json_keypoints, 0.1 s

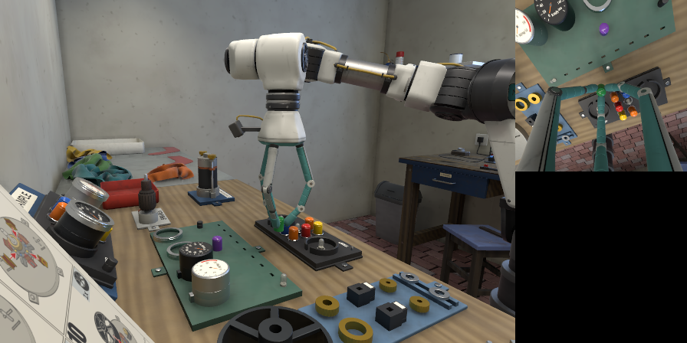R 539 -130 920, 1 0 -100, -70 -71 -1, 15, tips 0 -14 199, 12 7 199, -11 7 200. Camera 746 386 1126, -30 -93 -20, -95 30 1
{"arm": {"points": [538.0, -129.7, 1040.2, 551.0, -117.2, 920.3, 526.6, -142.0, 920.1], "thumb": [0.0, -13.6, 199.1], "index": [12.2, 7.3, 199.3], "middle": [-11.4, 6.9, 199.7]}}

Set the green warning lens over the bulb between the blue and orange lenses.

{"arm": {"points": [495.7, -168.7, 1044.3, 503.1, -161.9, 924.3, 487.7, -175.0, 924.3], "thumb": [0.0, -7.7, 197.8], "index": [4.7, 2.6, 196.8], "middle": [-3.7, 2.2, 197.2]}}
